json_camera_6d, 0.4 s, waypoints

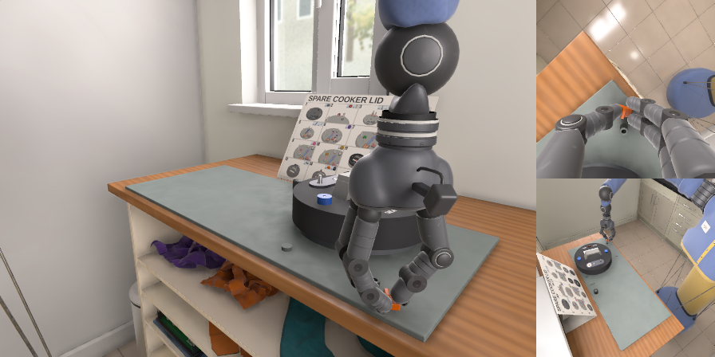R 145 134 403, 0 96 28, -100 0 -3, 7, tips 0 -17 177, 15 10 178, -15 14 179. Base. Camera 278, -1 -96 -27
{"arm": {"position": [0.145, 0.134, 0.403], "rotation": [0.032, 0.275, -0.961, -0.999, 0.004, -0.032], "gripper": 0.007, "thumb": [0.000, -0.017, 0.177], "index": [0.015, 0.010, 0.178], "middle": [-0.015, 0.014, 0.179]}, "base": [0.000, 0.000, 0.000]}

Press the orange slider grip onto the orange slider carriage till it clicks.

{"arm": {"position": [0.146, 0.133, 0.403], "rotation": [0.032, 0.275, -0.961, -0.999, 0.004, -0.032], "gripper": 0.000, "thumb": [0.000, -0.008, 0.174], "index": [0.015, 0.006, 0.175], "middle": [-0.015, 0.007, 0.176]}, "base": [0.000, 0.000, 0.000]}
